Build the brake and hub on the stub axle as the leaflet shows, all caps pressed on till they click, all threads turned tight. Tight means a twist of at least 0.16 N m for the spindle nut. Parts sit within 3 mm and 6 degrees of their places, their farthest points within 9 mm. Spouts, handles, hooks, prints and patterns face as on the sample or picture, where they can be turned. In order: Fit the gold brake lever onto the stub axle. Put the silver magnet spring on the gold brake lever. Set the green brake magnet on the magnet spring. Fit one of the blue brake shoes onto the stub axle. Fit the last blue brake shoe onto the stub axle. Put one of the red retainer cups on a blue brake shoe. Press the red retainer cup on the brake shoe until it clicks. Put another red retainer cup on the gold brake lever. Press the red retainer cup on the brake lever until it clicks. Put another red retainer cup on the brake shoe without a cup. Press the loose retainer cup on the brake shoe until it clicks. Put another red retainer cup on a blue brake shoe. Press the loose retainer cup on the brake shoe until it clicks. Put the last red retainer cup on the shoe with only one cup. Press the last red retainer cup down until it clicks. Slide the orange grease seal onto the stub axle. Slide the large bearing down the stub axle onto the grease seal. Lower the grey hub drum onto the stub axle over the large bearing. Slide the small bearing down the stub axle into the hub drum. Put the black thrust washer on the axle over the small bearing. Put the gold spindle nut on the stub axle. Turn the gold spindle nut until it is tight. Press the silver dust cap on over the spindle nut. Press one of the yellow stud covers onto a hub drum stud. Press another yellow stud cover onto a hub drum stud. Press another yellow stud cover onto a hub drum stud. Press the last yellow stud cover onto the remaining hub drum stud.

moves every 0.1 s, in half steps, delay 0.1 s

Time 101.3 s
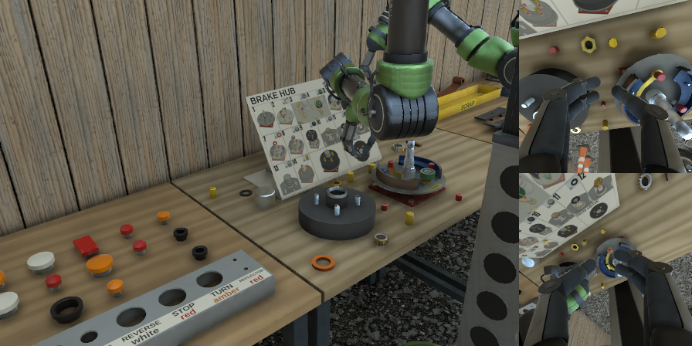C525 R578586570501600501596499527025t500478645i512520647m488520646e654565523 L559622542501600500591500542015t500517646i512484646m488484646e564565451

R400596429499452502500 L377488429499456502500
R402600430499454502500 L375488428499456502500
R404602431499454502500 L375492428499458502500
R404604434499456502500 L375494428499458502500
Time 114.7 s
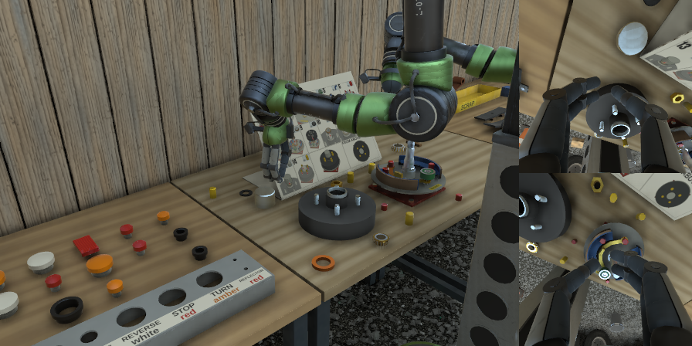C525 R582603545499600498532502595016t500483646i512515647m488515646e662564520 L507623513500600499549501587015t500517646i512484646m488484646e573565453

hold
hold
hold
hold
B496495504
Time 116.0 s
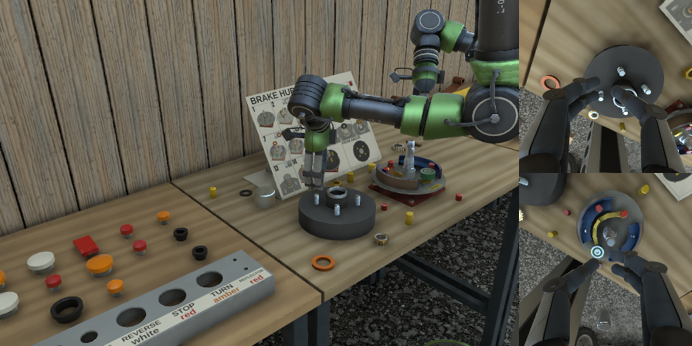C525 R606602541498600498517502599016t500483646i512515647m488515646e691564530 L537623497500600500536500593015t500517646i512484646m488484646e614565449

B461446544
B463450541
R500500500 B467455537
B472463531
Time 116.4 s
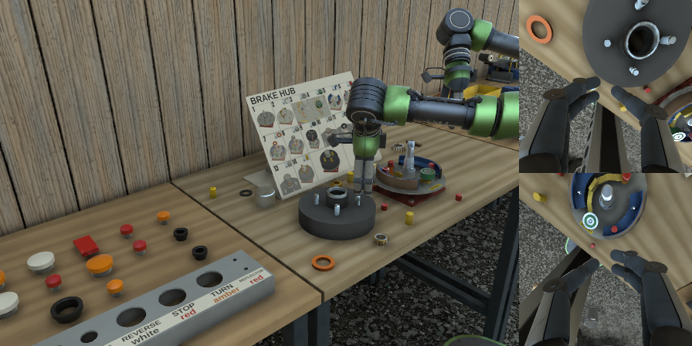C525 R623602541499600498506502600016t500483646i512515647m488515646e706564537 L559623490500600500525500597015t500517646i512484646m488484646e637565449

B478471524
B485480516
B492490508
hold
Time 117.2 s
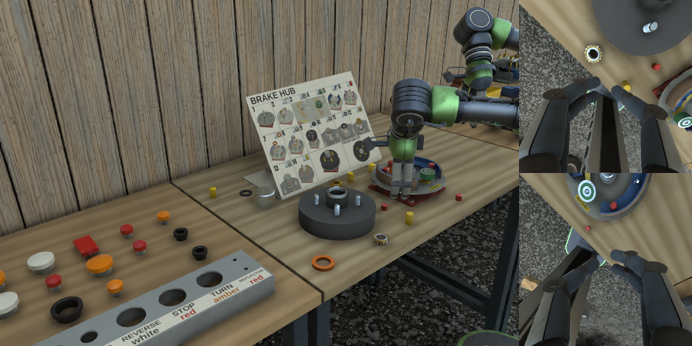C525 R634603541499600498498502600016t500483646i512515647m488515646e718564544 L574623486500600500518500598015t500517646i512484646m488484646e656565452

hold
hold
hold
hold
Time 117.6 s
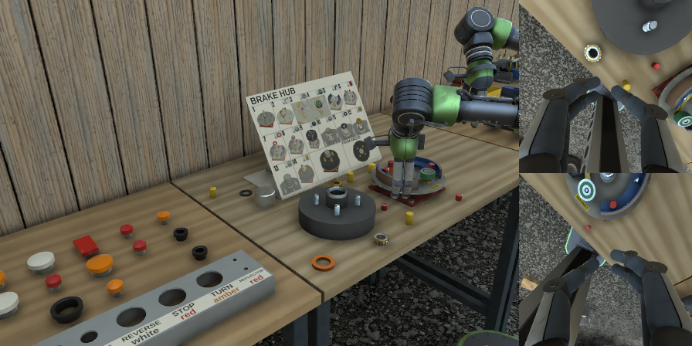C525 R635602541499600498498502600016t500483646i512515647m488515646e718564544 L575623486500600500518500598015t500517646i512484646m488484646e657565452

R497498493500506500500
R497502489500514500500t500497500i500504500m500504501
R492522479500530500500t500496500i500505500m500505501
R489550468501544498500m500505500
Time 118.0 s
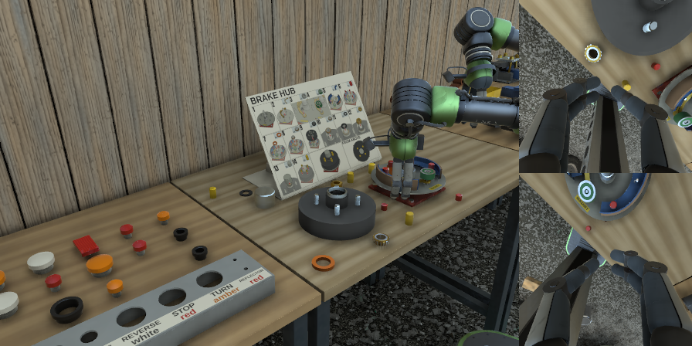C525 R635602541499600498501502600017t500482646i512516647m488516647e719564544 L575623486500600500518500598015t500517646i512484646m488484646e657565452

R484582457501558498500
R480606452501566498500
R479620450501570498500
R480626452502568501500
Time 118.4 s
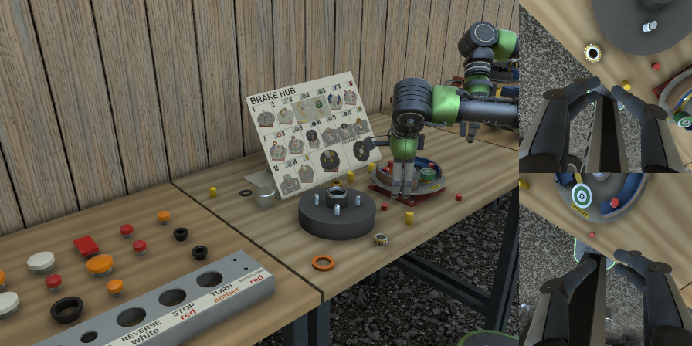C525 R632615534500600499532501595025t500479646i512520647m488521647e723563546 L575623486500600500518500598015t500517646i512484646m488484646e657565452

R482626456502564501500
R485618463502556501500
R489598472501540503500
R493574481501526503500
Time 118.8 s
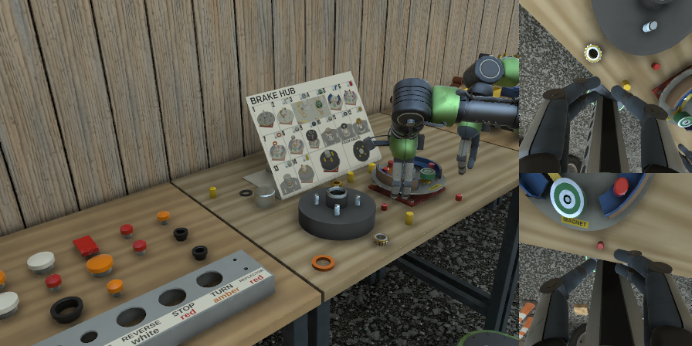C525 R629632528501600500559500581025t500479646i512520647m488521647e724563549 L575623486500600500518500598015t500517646i512484646m488484646e657565452

R497544489
hold
hold
hold
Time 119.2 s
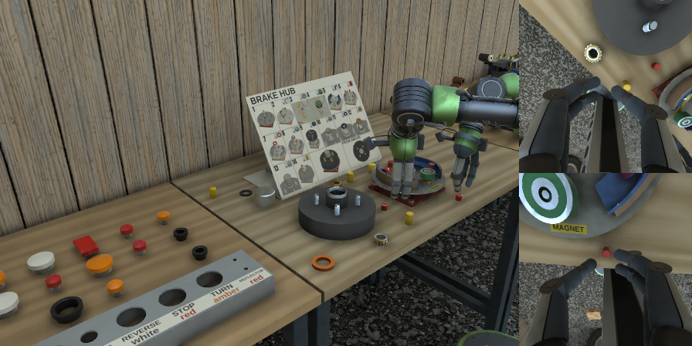C525 R628641526500600500567500574025t500479646i512520647m488521647e722564550 L575623486500600500518500598015t500517646i512484646m488484646e657565452

R503500499
hold
R503502499
R503514499
R504530498
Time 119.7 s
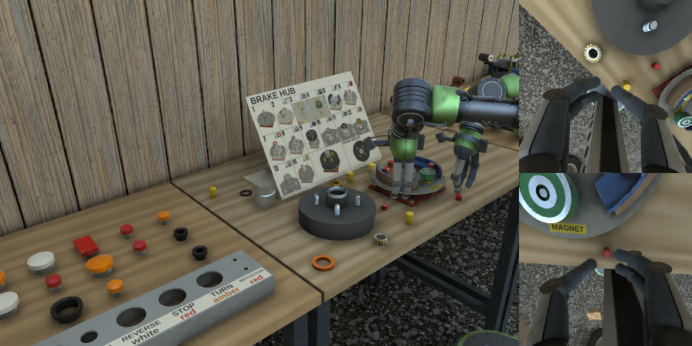C525 R628642526500600500567500574025t500479646i512520647m488521647e722564550 L575623486500600500518500598015t500517646i512484646m488484646e657565452

R504540498
R503544499
R503532499
hold
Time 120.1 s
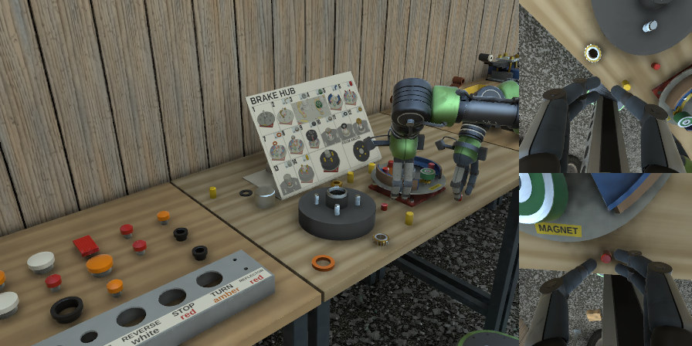C525 R628648526500600500567500574025t500479646i512520647m488521647e721564550 L575623486500600500518500598015t500517646i512484646m488484646e657565452

hold
Rt500505500i500495500m500496500
Rt500506500i500494500m500495500
R502500501t500506500i500494500m500495500
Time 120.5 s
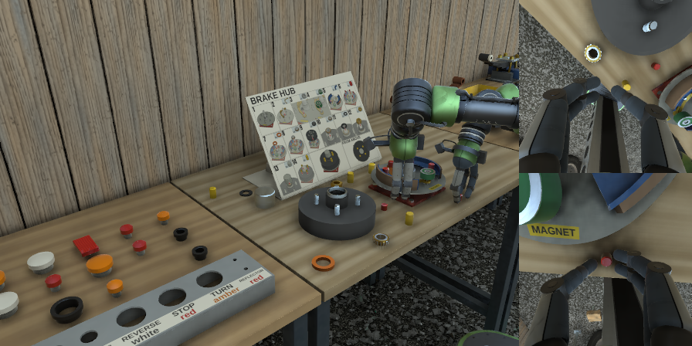C525 R628649526500600500567500574018t500482646i512517647m488518647e721564550 L575623486500600500518500598015t500517646i512484646m488484646e657565452

Rt500506500i500494500m500495500
Rt500506500i500494500m500495500
Rt500501500i500499500m500495500
Rt500500499m500495500
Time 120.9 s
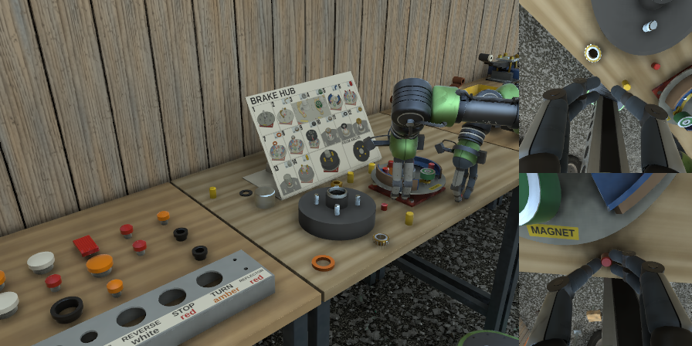C525 R628649526500600500567500574009t500486647i512514648m488513647e721564550 L575623486500600500518500598015t500517646i512484646m488484646e657565452

Rm500495500
Ri500499499m500495500
Rm500495500
Rt500503499i500496499m500499499
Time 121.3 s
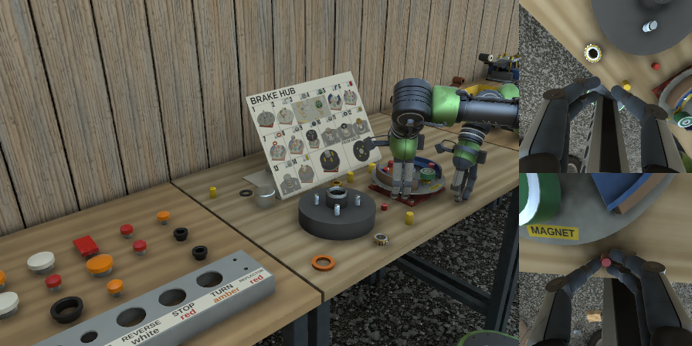C525 R628649526500600500567500574008t500486646i512514647m488508647e721564550 L575623486500600500518500598015t500517646i512484646m488484646e657565452

Rt500507498i500493498m500498498
Rt500505499i500495499m500500499
Rt500504499
Ri500494498
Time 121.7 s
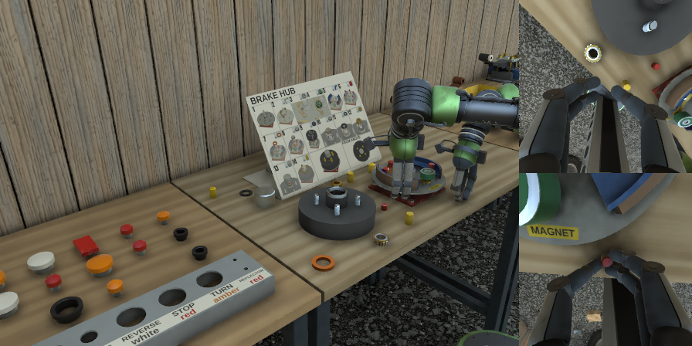C525 R628649526500600500567500574005t500488645i512514647m488506646e721564550 L575623486500600500518500598015t500517646i512484646m488484646e657565452

Rm500499500
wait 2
R501486498
R498468499500498500500
R488446500500486500500
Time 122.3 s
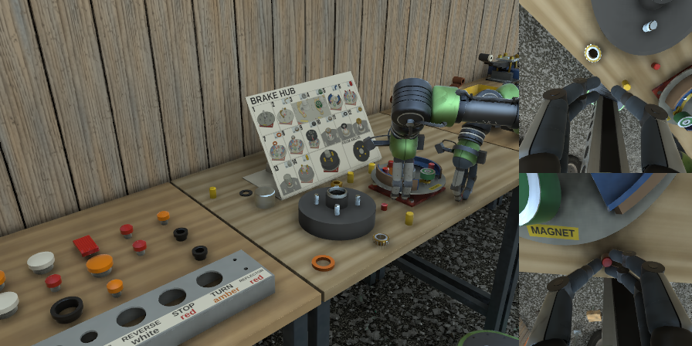C525 R628649526500600500567500574004t500488645i512514647m488505646e721564550 L575623486500600500518500598015t500517646i512484646m488484646e657565452

R475426503501470503500
R455408505502448504500t500504498i500493497
R438396506502430504500
R422392508504416505500m500499499
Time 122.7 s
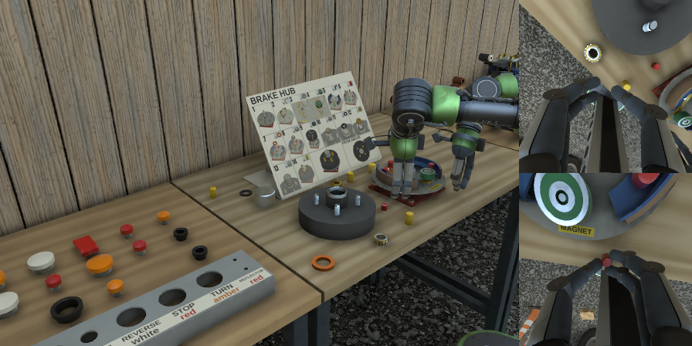C525 R625639526499600500558500582004t500488645i512514647m488505646e719564549 L575623486500600500518500598015t500517646i512484646m488484646e657565452

R414394510504404505500t500505498
R406404512507396504500i500492497m500498499
R403418513507392504500t500506498i500491497m500498499
R403448513510390504500t500507497m500497499
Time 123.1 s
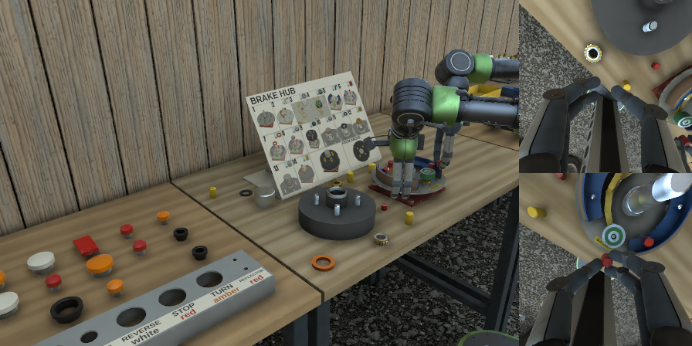C525 R612623527496600502513499599004t500488645i512513647m488505645e703566547 L575623486500600500518500598015t500517646i512484646m488484646e657565452

R407482511510394504500m500498499
R425532508508412502500i500490496
R444568503506434501500t500506498
R468582502504460500500t500505499m500501501
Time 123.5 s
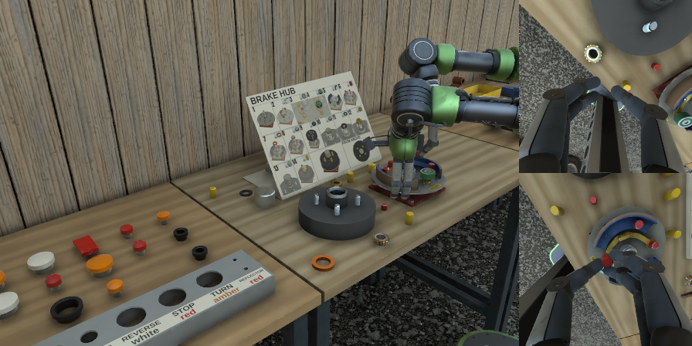C525 R596620529492600503454493589002t500489644i512514647m488503644e677562546 L575623486500600500518500598015t500517646i512484646m488484646e657565451

R486570501t500505498m500500501
R496544502t500506498
R502522501m500499499
hold
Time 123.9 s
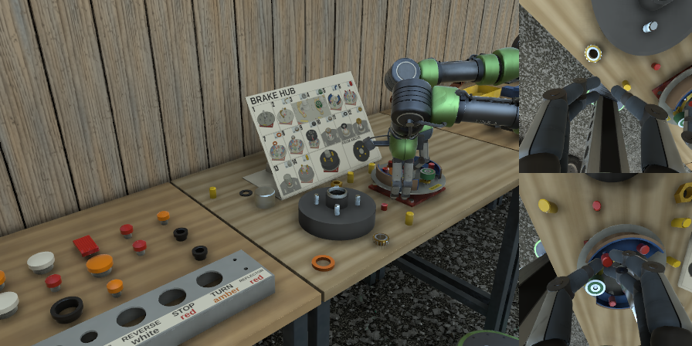C525 R593630529492600503443492582002t500489645i512513647m488503645e673561546 L575623486500600500518500598015t500517646i512484646m488484646e657565451

hold
hold
Rt500505498i500491497m500501501
Rt500504499i500492497m500502501
